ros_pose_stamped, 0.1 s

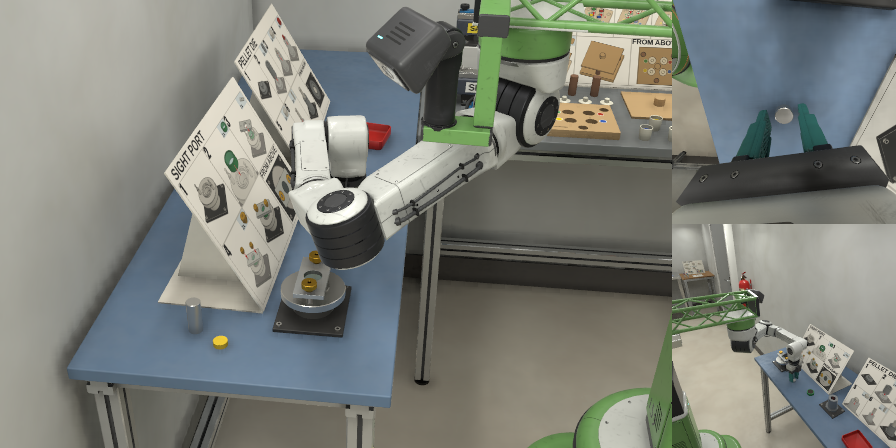R 614 -46 25, 0 0 -100, 95 32 0, 38. Base. Camera 386 1272 886, 16 -84 -52, -98 -19 0
pose: {position: {x: 0.6144, y: -0.0462, z: 0.0249}, orientation: {x: 0.585, y: 0.811, z: 0.000, w: 0.002}}
gripper: {position: 0.0381}
base: {forward: 0.0000, left: 0.0000, turn_left: 0.000}

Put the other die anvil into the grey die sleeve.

pose: {position: {x: 0.6145, y: -0.0462, z: 0.0188}, orientation: {x: 0.584, y: 0.811, z: 0.001, w: 0.002}}
